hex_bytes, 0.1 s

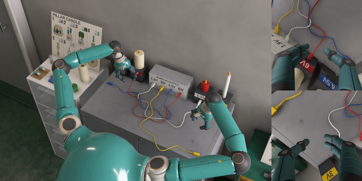R 278 1341 1041, -14 97 20, -46 -25 85, 39, tips 0 -29 145, 12 28 146, -12 28 146. L -81 1336 1363, 27 96 -4, -96 27 -4, 40, tips 0 29 145, 12 -28 146, -12 -28 147. Base. Camera 1424, -2 72 69, 100 3 0

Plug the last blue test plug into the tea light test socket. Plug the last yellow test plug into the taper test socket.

88C72C7D68467DA952AF58008008008008008008008008007918B47CA7CA7C86C2AED800800800800800800800800800800800800
